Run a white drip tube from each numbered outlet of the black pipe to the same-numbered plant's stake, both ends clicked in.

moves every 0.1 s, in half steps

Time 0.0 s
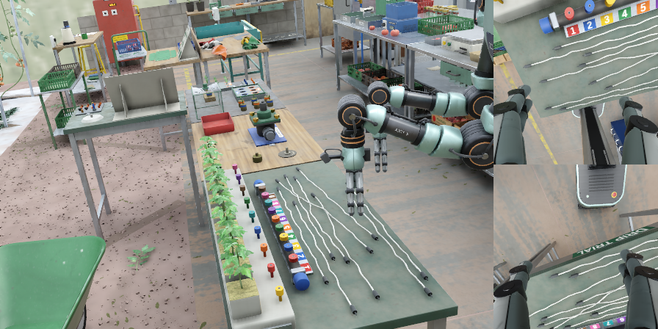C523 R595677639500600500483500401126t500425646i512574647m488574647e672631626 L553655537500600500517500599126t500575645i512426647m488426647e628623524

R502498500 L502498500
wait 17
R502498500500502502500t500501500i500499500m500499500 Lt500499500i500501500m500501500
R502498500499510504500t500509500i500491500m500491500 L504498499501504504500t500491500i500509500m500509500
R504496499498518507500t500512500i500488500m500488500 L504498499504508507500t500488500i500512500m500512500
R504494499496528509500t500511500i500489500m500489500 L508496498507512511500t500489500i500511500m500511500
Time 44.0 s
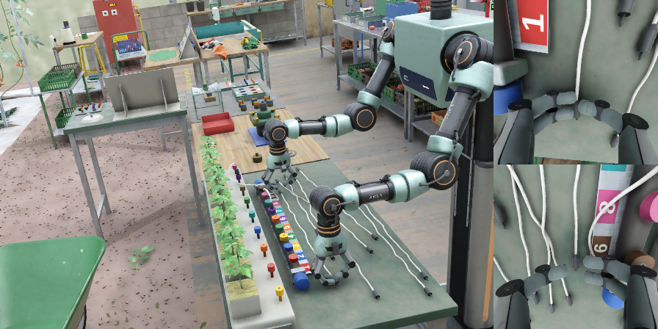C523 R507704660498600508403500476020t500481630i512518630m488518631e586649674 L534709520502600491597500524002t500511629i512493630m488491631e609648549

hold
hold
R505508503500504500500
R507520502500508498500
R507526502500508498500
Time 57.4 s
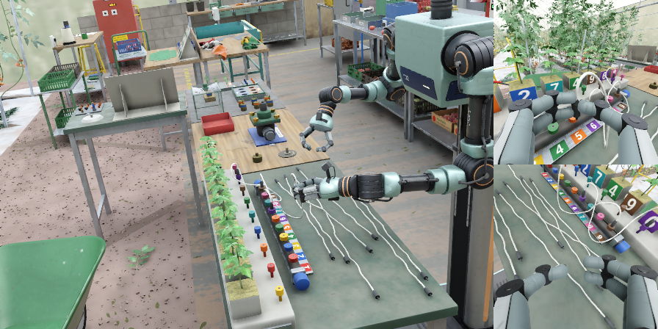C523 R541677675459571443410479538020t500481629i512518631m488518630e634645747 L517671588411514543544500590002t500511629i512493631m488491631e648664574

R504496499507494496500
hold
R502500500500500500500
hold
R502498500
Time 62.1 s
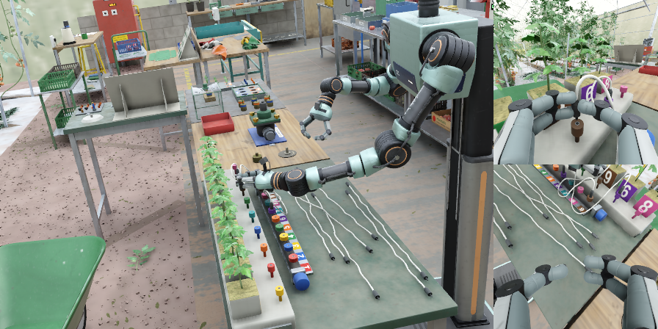C523 R544677705455574450414480548020t500481629i512518631m488518630e644646763 L472681642417508555556507583002t500511630i512493631m488491631e597654604

L501508506486502501500
L502508501
L503512497
L503512495498500499500
L503516497t500482487i500515491m500517490
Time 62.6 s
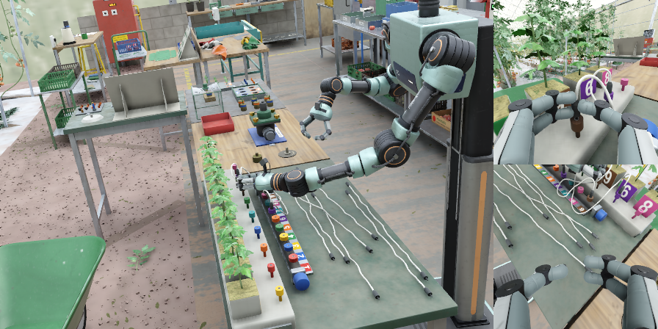C523 R544677705455574450414480548020t500481629i512518631m488518630e644646763 L472684643418511556557511582002t500511630i512493631m488491631e596653604

L505522495t500480485i500516489m500519488
L505522495t500478483i500518488m500521487
Lt500477482i500519487m500521486
hold
hold
L505524495497498497500
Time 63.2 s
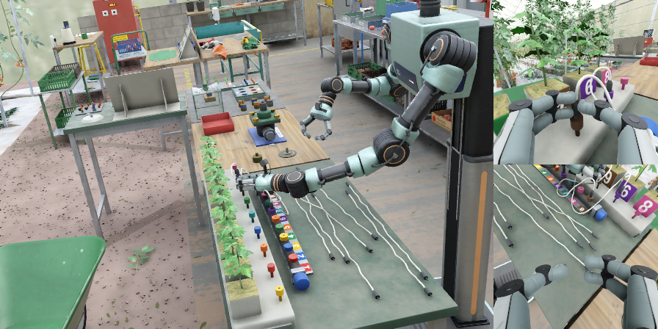C523 R544677705455573450414480548020t500481629i512518631m488518630e644647762 L472684643418510556557511582002t500511630i512493631m488491631e595652604

L507532494
L508540492497500495500
L508546490
L508540492497500495500
L508538492
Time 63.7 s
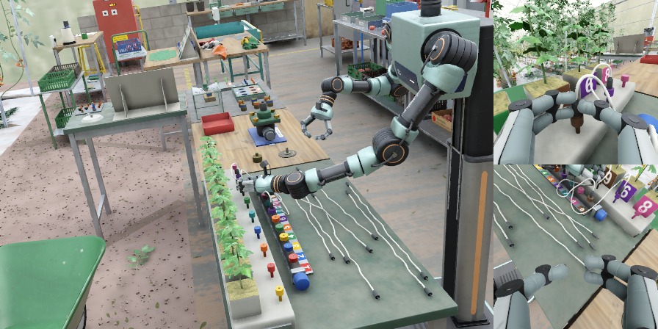C523 R545677705454573450414479548020t500481629i512518631m488518630e644646762 L472686643418512556557512582002t500511630i512493631m488491631e594652604

L507524494499498496500
L503510497502500500500
L502500500504500501500
L502492500504500501500
L502492500
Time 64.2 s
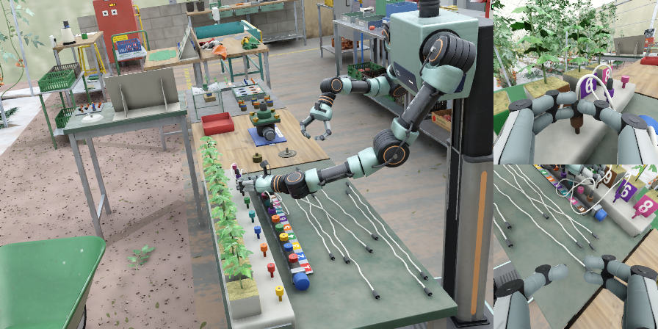C523 R544677705455574450414480548020t500481629i512518631m488518630e644647762 L472686643417511555556510582002t500511630i512493631m488491631e595653604

hold
L502492500
hold
hold
Lt500484487i500512491m500515490
L502494500t500497496i500499497m500502496
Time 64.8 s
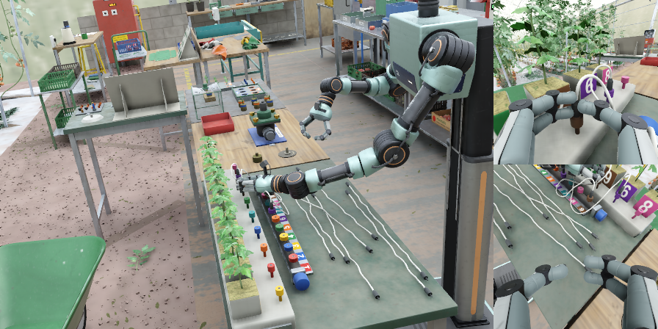C523 R544677705455574450414480548020t500481629i512518631m488518630e644646763 L472685643417511555556510582002t500511630i512493631m488491631e596653604

Lt500507500i500490500m500493499
Lt500509501i500489500m500491500
L502496500t500509501i500490500m500491500
L505502497t500505500i500495500m500495500
L518492489t500501500i500499500m500499500
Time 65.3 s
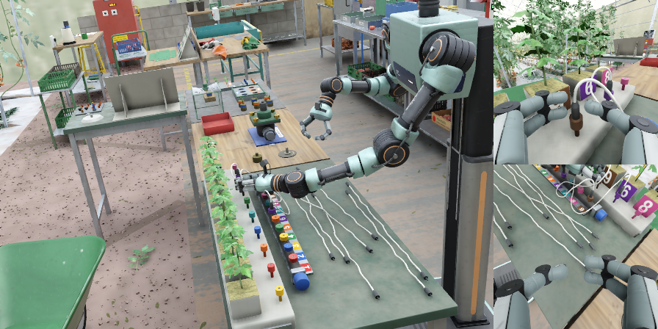C523 R544677705455574450414480548020t500481629i512518631m488518630e644646763 L472685643417510556556510582022t500520629i512481630m488481630e595653604

L534484479
L561476464t500499500
L581474451
L588476447493504496500
L588480447485508489500
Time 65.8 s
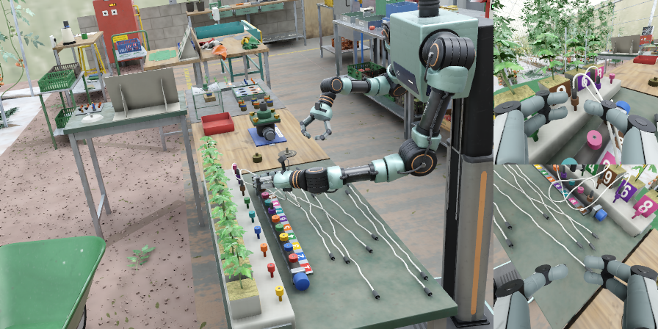C523 R544677705455573450414480548020t500481629i512518631m488518630e644646763 L490679632419515556558512581020t500519629i512482630m488482630e615661600

L591482445480510486500
L601486440480512484500
L608488438477512483500
L607488441480512484500
L606490439480512484500
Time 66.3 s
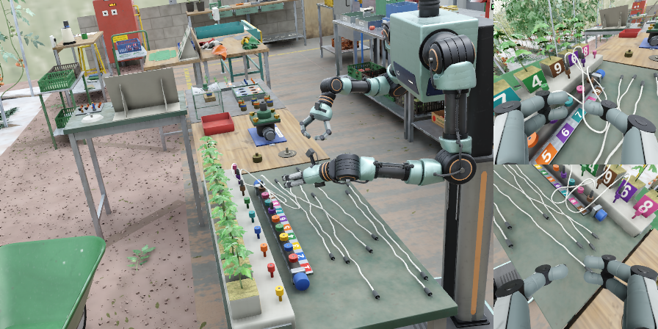C523 R544677705455574450414480548020t500481629i512518631m488518630e644646763 L517677616428538559568518571020t500519629i512482630m488482630e636663582

L606494439477512483500
L605496441472514480500
L602496444472516478500
L587496452470516477500
L564498466472514478500
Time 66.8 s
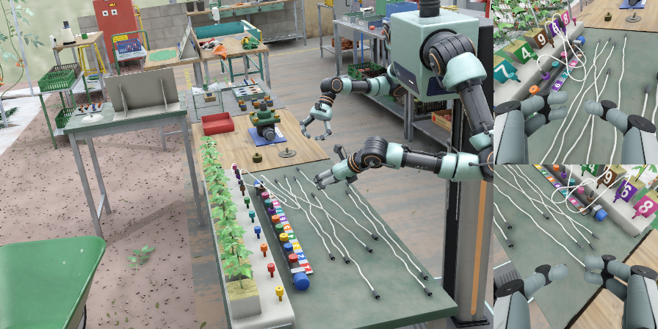C523 R544677705455574450414480548020t500481629i512518631m488518630e644646762 L543677601445565553580521557020t500519629i512482630m488482630e651649550

L538498480477512483500
L517498492485508489500
L504498499492504494500
hold
hold
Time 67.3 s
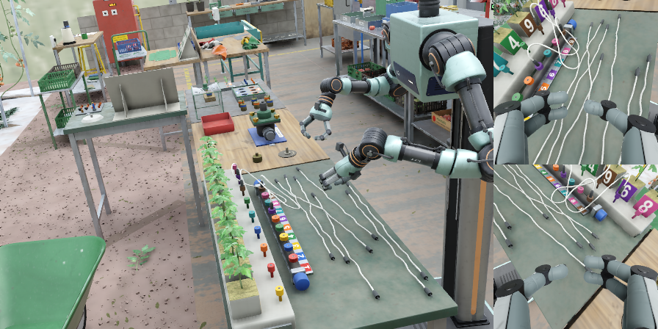C523 R544677705455574450414480548020t500481629i512518631m488518630e644647762 L546677599453574549584520551020t500519629i512482630m488482630e648647546

hold
hold
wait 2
L500498502
hold
hold
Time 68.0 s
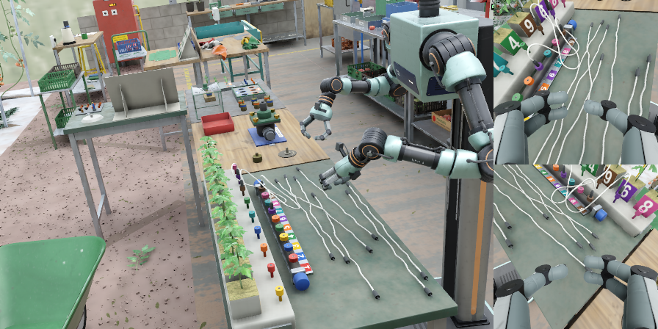C523 R544677705455574450414480548020t500481629i512518631m488518630e644647762 L546677600453574549584520551020t500519629i512482630m488482630e648647547

hold
B500504505
B499514519
B498526537
B497534547
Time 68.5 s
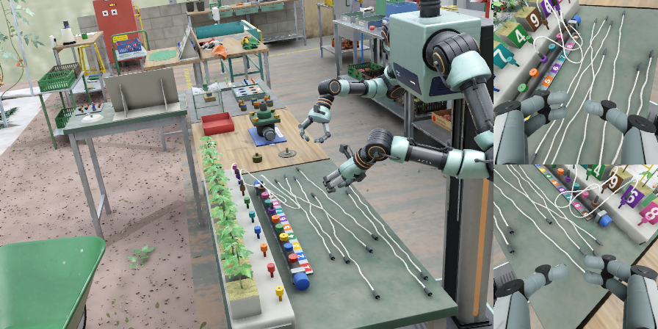C523 R542678696458573447412480543020t500481629i512518631m488518630e639646756 L550676591451574546581520555020t500519629i512482630m488482630e654647541

B498532543
B499521528
hold
hold
hold
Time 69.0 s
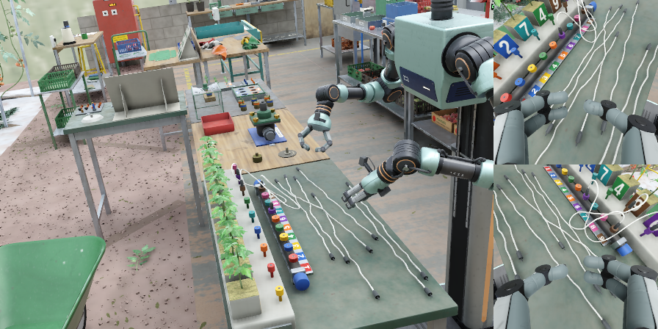C523 R540677673462574444409479535020t500481629i512518631m488518630e631646746 L557677568447573542576519562020t500519629i512482630m488482630e665648533

hold
hold
hold
hold
hold
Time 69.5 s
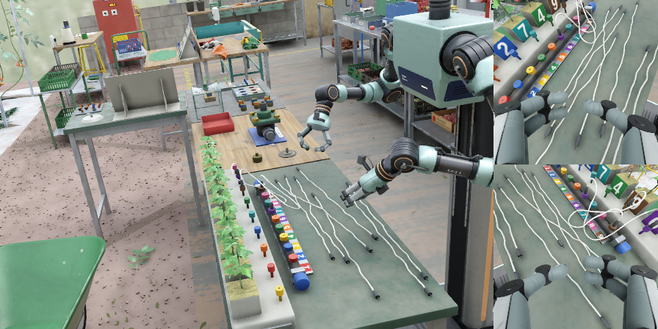C523 R540677674462574444409480535020t500481629i512518631m488518630e631647746 L557677570447573542576520562020t500519629i512482630m488482630e665647533

hold
hold
R500498500508496498500 L500498500495504495500
R498500500515492494500 L499500494487508491500
R487504505523490492500 L489506490480512486500
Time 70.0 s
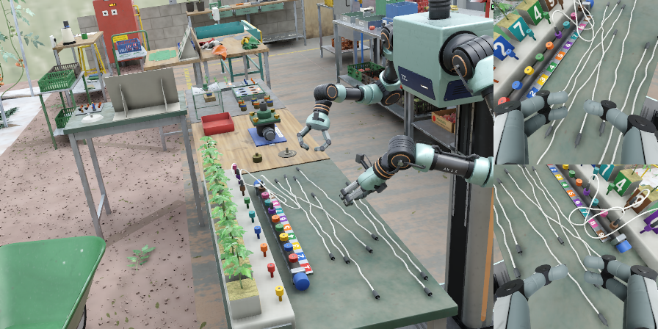C523 R540677675465577447407480532020t500481629i512518631m488518630e629649743 L557677571450577540578520559020t500519629i512482630m488482630e662650535

R477512514531486490500 L482512484473516482500
R461522526538482487500 L469522475467522475500
R447532536541480484500 L458532465464524472500
R438542542545478483500 L451542459462524470500
R437550544546478485500 L450550455462524470500
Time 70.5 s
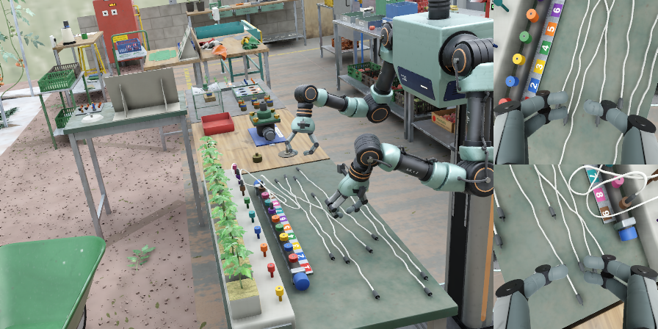C523 R528685684483594472402485509020t500481629i512518631m488518630e610658720 L548685563475594522592516537020t500519629i512482630m488482630e636660555

R442554541546480485500 L455554460462524472500
R449554537544480485500 L462554464463524474500
R462548528538482488500 L472550472468520477500
R474546521531486490500 L481546480473518482500
R484542512519492495500 L488540486481510490500
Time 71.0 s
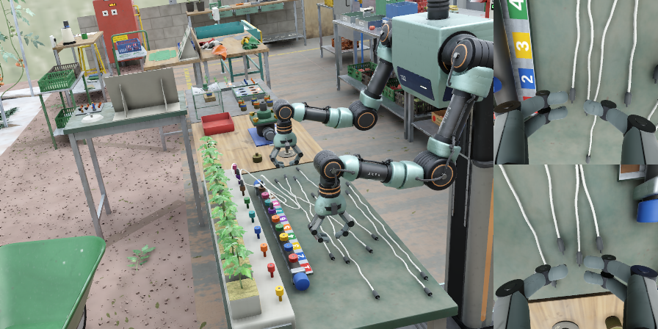C523 R516699693499600504401499489020t500481629i512518631m488518630e594657702 L538699554500600495599501515020t500519629i512482630m488482630e616658569

R492534508510496500500 L494534491491504496500
R499520504 L499520496
hold
hold
hold
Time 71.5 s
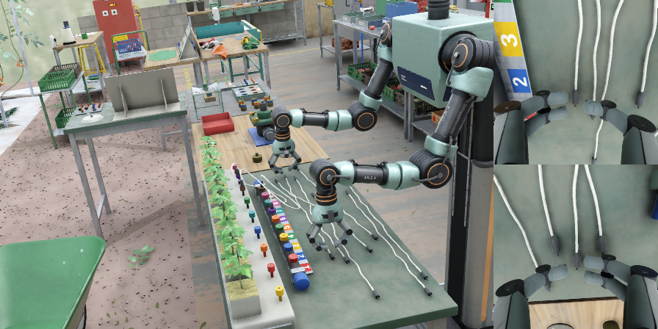C523 R515704694499600509401500487020t500481629i512518631m488518630e594657700 L537704552501600491599500513020t500519629i512482630m488482630e614657570

hold
hold
R502498500
L504498499
hold
R502498500
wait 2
L500510498
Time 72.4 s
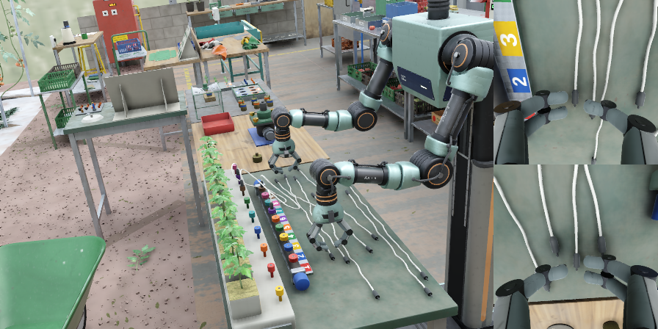C523 R515704694499600509401500487020t500481629i512518631m488518630e594657700 L537704552501600491599500513020t500519629i512482630m488482630e615657570

L498520499500498500500
L498524499
L500522500
L502520500
L502518501
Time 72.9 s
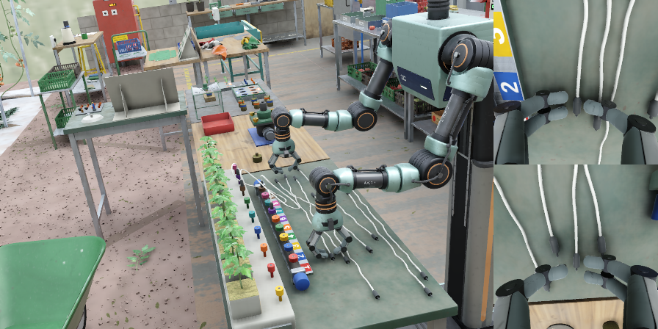C523 R515704694499600509401500487020t500481629i512518631m488518630e594657700 L537711552502600491599500514020t500519629i512482630m488482630e614657570

L502510500
L502506500
R502498500
hold
Li500500501
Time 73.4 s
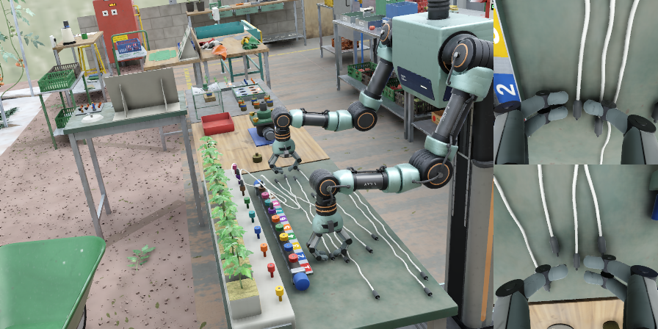C523 R515704694499600509401500487020t500481629i512518631m488518630e594657700 L537712552501600491599500514020t500519629i512482630m488482630e614657570

hold
hold
Lt500495500i500504501m500505500
hold
Li500504501m500505500
